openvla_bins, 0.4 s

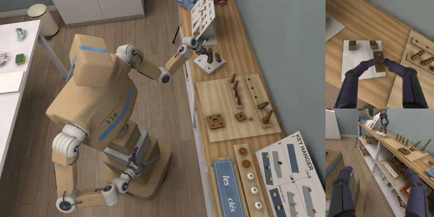R -89 251 1326, 51 -56 65, 85 25 -46, 126, tips 0 -74 146, 0 74 147. L 325 -363 1626, 68 20 71, 52 55 -65, 17, tips 0 16 145, 0 -17 146. Base. Camera 1381, -9 -50 -86

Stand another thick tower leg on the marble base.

128 128 128 128 128 128 255 128 128 128 128 128 128 131 145 156 128 128 128 5 128 128 128 128 128 128 128 128 128
